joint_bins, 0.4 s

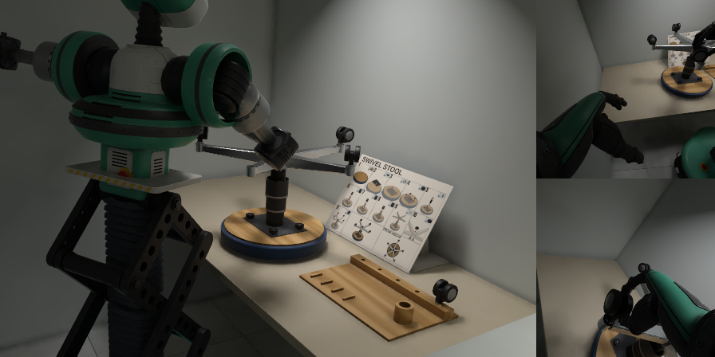R joints 54 10 -68 118 4 -96 65, 427 110 376, 27 12 -96, 94 18 29, 32, tips 8 24 123, 25 63 125, 13 78 125, -10 43 56, -22 42 51. L joints 68 101 -76 81 143 -68 -42, 372 521 375, -15 -46 -88, -95 30 1, 93, tips 15 7 124, 24 -101 125, 6 -101 125, -10 -40 66, -21 -39 59. Torso joints 281. Base. Camera -1068 -913 761, 85 44 -29, 47 -88 5

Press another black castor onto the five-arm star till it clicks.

128 128 128 128 128 128 128 48 130 128 128 128 127 127 128 128 127 128 128 128 128 128 128 128 128 128 128 128 128 128 247 128 128 128 128 128 128 128 128 128 128 128 128 128 128 128 128 128 128 128
